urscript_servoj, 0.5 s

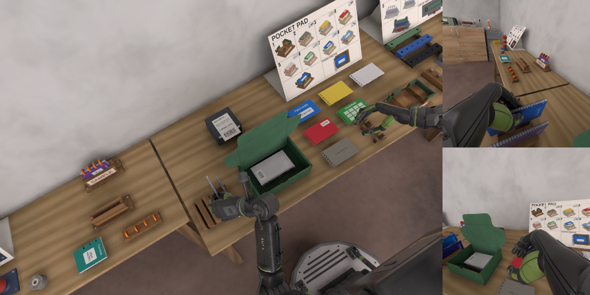R joints 2 78 -8 124 87 -23 39, 447 -224 202, 18 74 -65, 97 0 26, 25, tips 15 27 125, 21 67 125, 4 67 125, -12 68 122, -28 69 109. L joints 22 17 -15 118 -24 -103 103, 524 305 133, 67 -3 -74, -5 -100 -1, 2, tips 16 -38 124, 21 -55 126, 4 -56 125, -13 -55 121, -28 -54 109. Torso joints 420. Base. Camera 187 324 1070, 46 -12 -88, -49 -86 -15
servoj([0.0277, 1.3539, -0.1437, 2.1650, 1.5147, -0.4011, 0.6736]) # right
rq_move(188) # right
set_thumb([0.015, 0.027, 0.125]) # right
set_index([0.021, 0.067, 0.125]) # right
set_middle([0.004, 0.067, 0.125]) # right
set_ring([-0.012, 0.068, 0.122]) # right
set_little([-0.028, 0.069, 0.109]) # right
servoj([0.3772, 0.3047, -0.2572, 2.0643, -0.4168, -1.8018, 1.7979]) # left
rq_move(250) # left
set_thumb([0.016, -0.038, 0.124]) # left
set_index([0.021, -0.055, 0.126]) # left
set_middle([0.004, -0.056, 0.125]) # left
set_ring([-0.013, -0.055, 0.121]) # left
set_little([-0.028, -0.054, 0.109]) # left
set_torso([0.420])
set_base([0.000, 0.000, 0.0000])

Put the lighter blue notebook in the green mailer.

servoj([0.0289, 1.3529, -0.1444, 2.1636, 1.5164, -0.4020, 0.6717]) # right
set_thumb([0.015, 0.026, 0.125]) # right
set_middle([0.004, 0.067, 0.126]) # right
servoj([0.2879, 0.5602, -0.1523, 2.3387, -0.0994, -1.5898, 1.5267]) # left
rq_move(255) # left
set_thumb([0.017, -0.052, 0.119]) # left
set_index([0.021, -0.047, 0.123]) # left
set_middle([0.005, -0.054, 0.124]) # left
set_ring([-0.012, -0.055, 0.121]) # left
set_little([-0.027, -0.053, 0.109]) # left
set_base([0.000, 0.000, 0.0003])
